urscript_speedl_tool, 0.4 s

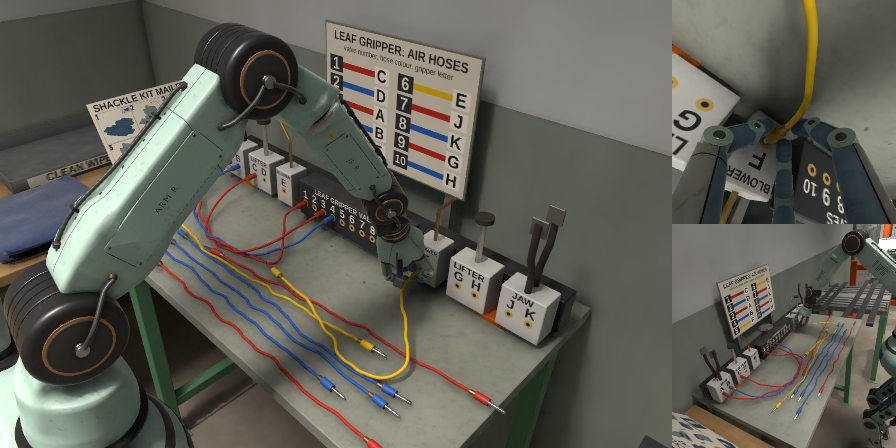R 152 697 888, 30 90 31, -79 6 61, 20, tips 0 -21 147, 14 8 147, -14 8 147. Base. Camera 752, 0 54 84, 100 0 0

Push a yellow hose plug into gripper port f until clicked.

speedl(in_tool([0.002, -0.002, 0.000, 0.01, -0.05, 0.02]), a=5)
rq_move(233)
set_thumb([0.000, 0.000, 0.000])
set_index([-0.016, -0.009, 0.000])
set_middle([0.001, 0.000, 0.001])
set_base([0.000, 0.000, 0.000])
